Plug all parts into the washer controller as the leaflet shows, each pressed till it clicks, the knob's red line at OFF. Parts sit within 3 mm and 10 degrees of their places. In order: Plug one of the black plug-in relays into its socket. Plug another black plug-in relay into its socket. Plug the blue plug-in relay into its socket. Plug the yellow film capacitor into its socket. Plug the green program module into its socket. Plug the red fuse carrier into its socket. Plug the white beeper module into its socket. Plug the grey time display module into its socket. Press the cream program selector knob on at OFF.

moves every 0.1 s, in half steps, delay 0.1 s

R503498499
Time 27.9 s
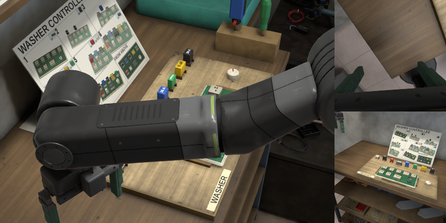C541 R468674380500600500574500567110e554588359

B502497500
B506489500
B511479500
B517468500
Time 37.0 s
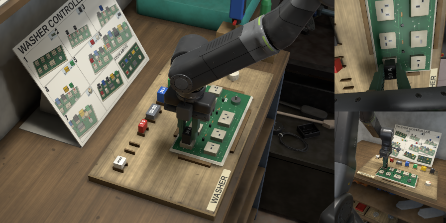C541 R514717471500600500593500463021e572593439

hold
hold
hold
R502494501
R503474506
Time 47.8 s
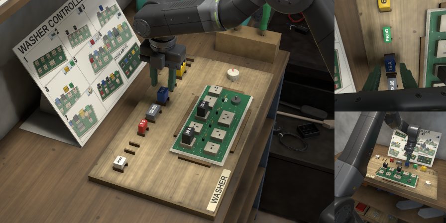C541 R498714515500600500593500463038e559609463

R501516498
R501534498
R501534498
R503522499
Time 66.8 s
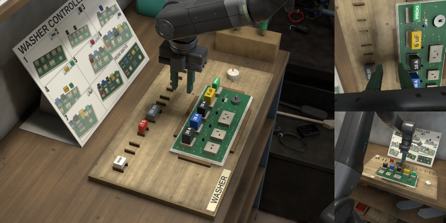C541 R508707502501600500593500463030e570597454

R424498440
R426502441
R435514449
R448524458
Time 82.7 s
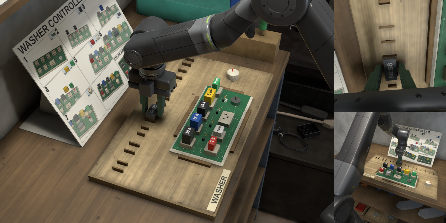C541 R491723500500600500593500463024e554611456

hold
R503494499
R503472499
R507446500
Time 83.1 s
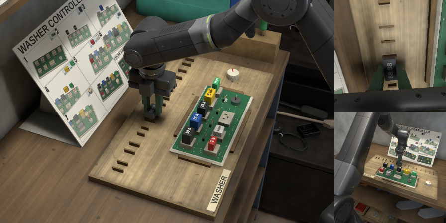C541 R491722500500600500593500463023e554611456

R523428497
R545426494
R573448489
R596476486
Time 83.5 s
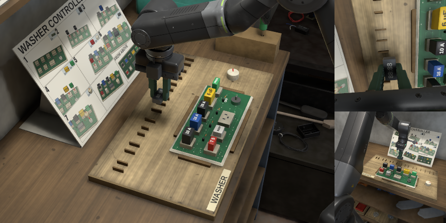C541 R498708499500600500593500463023e562603453

R606494485
R607498483
R607498483
R604502484
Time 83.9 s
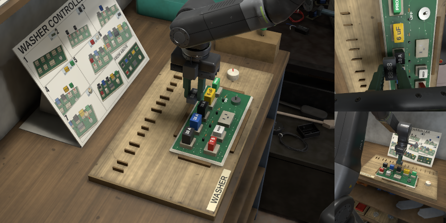C541 R520707495500600500593500463023e576592450

R591516486
R574528488
R544534491
R518532497
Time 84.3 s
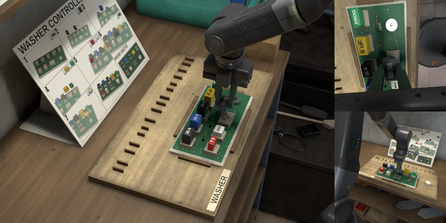C541 R538711492500600500593500463023e586587448

R504520500
hold
R501498498
hold
hold
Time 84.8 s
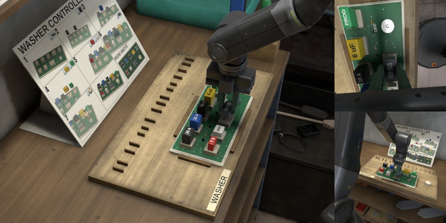C541 R539715492500600500593500463023e584588449

hold
R501504498
R501510498
R501514498
R503514499
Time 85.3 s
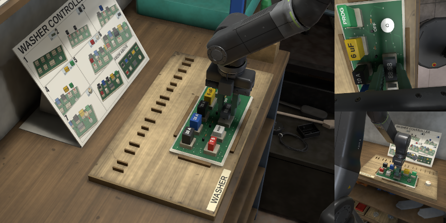C541 R539717492500600500593500463023e583589449

R503512499
R503516499
R503520499
R503524499
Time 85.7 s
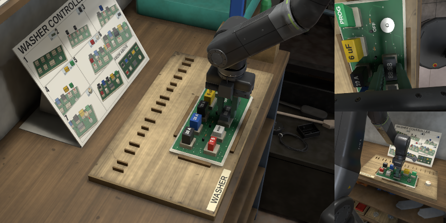C541 R539718492500600500593500463023e582589450

hold
hold
R503508499
R503500499500500500514
hold
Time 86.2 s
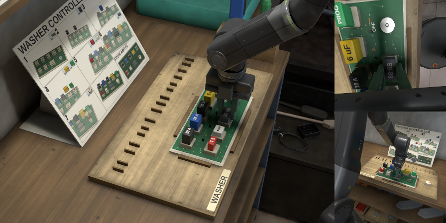C541 R539719492500600500593500463023e581590450

R503498499
hold
R502496501
R501480503
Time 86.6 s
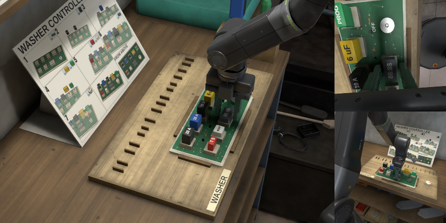C541 R539719492500600500593500463037e582590450

R504464509500502500500
R509460533500512500500
R513466561500526500515
R516482576500542500500
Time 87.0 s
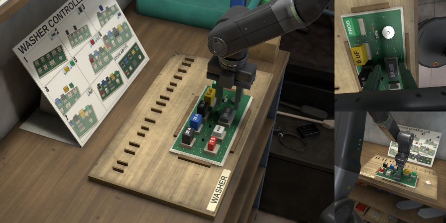C541 R540711499500600500589500454037e586588451

R516494581500552500500
R516498583500556500500
R516498583500558500500
R516498583500558500500
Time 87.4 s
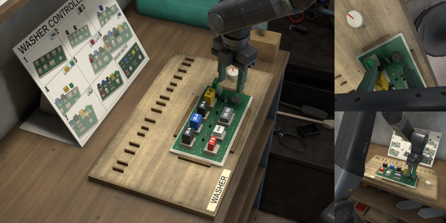C541 R543711515500600499567500426052e585590459

R516500583502558501500
R517502582503556499500
R518502577503556499500
R515508566500552500500
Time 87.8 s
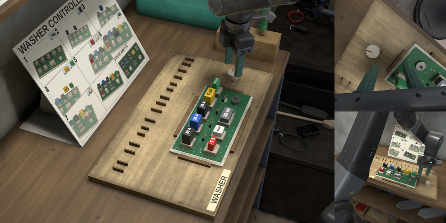C541 R547711534500600500529500404052e585595469

R511514553500546500500
R507520532500532500500
R504520514502518501500
R501512503502508501500
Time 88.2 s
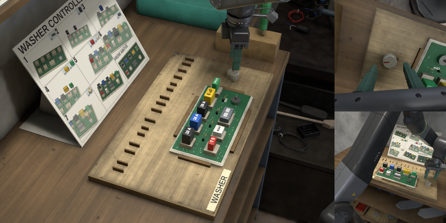C541 R548715544500600499499499400052e583600477

hold
hold
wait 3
R499498497
hold
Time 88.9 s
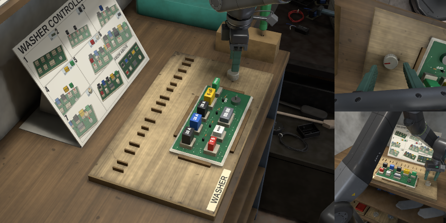C541 R548716544500600500497500400052e583601478

hold
hold
R501526498
R501550498
R501548498
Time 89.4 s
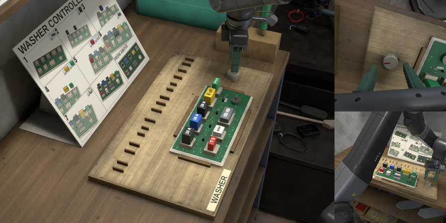C541 R548718544499600500497500400052e582602479

R501530498500500500460
R502514497500500500460
R502504497500500500460
hold
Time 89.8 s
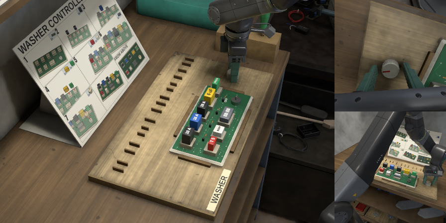C541 R548726544500600499497499400052e580605482

hold
R500498500500500500463
R500496500
R501484498
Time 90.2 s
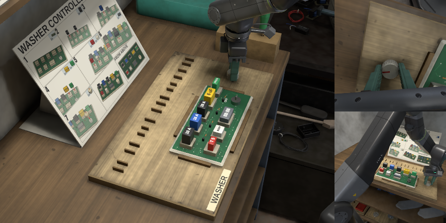C541 R548725544500600499497499400033e580605482

R501468498502498501500
R500452496502488501500
R501440491500474500500
R501442475501458498500
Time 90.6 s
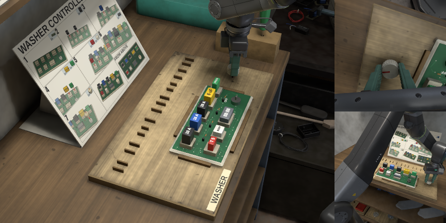C541 R548718543499600500504500400033e583601478

R499454453501448498500
R498472439500444500500
R498486432498444499500
R498494427498442499500
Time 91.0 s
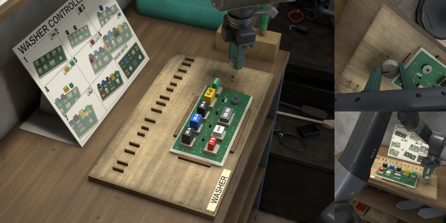C541 R548710535500600501537501407033e586595470

R498498427500442500500
R499502430500444500500
R500504436498444499500
R500510449497448501500
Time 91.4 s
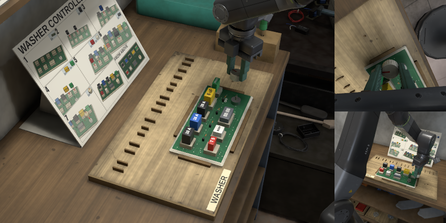C541 R547709520500600501573500431033e587590461

R499516462499456502500
R500518477500468500500
R502516489500480500500
R502510497
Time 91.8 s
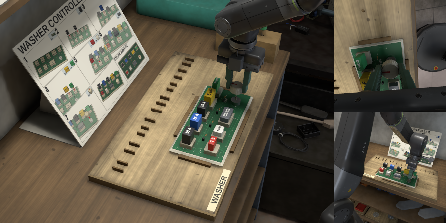C541 R547713511500600500591500459033e587589458

hold
hold
hold
R503506499
R503512499
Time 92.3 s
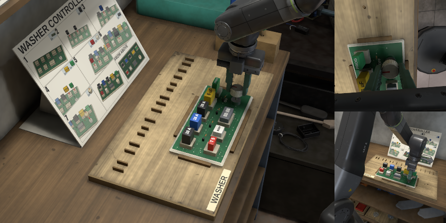C541 R547714511500600500593500462033e586590458

R500514500
R500514500
R501516498
R501520498
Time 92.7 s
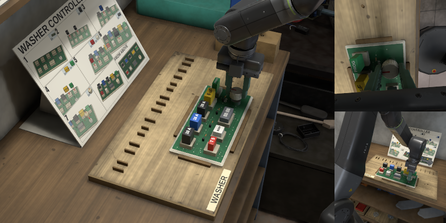C541 R547717511500600500593500462033e585591460

R501528498
R501520498
R501518498
hold
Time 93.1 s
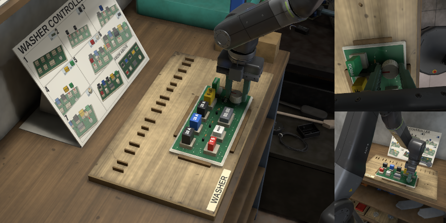C541 R547720511500600500593500462033e583592461

hold
R501508498
R501502498500500500514
R501500498
hold
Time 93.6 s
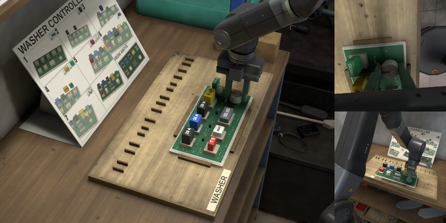C541 R547720511500600500593500462033e584592461

hold
hold
hold
R503494499
R503476499
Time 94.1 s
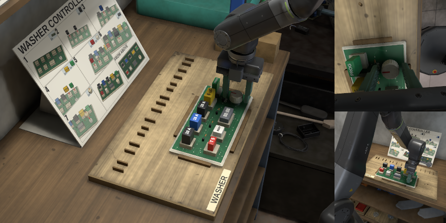C541 R547720511500600500593500462047e583592461

R500454500
R489432503
R476422509500500500540
R456428516500500500540
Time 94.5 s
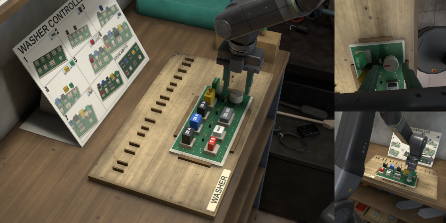C541 R546711511500600500593500462047e588589457

R438442524500500500540
R428452528498500499540
R427458530500500500540
R434464526500500500523
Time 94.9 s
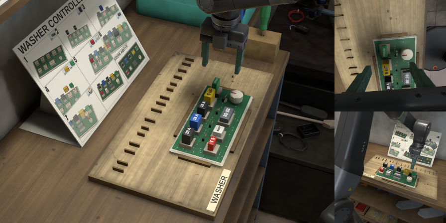C541 R534697516500600500593500462087e585590457

R444468521
R459474515
R473484510
R488492505
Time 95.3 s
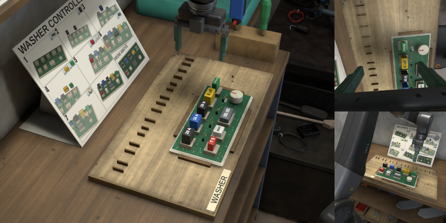C541 R520690522500600500593500462110e578594460

hold
hold
hold
hold
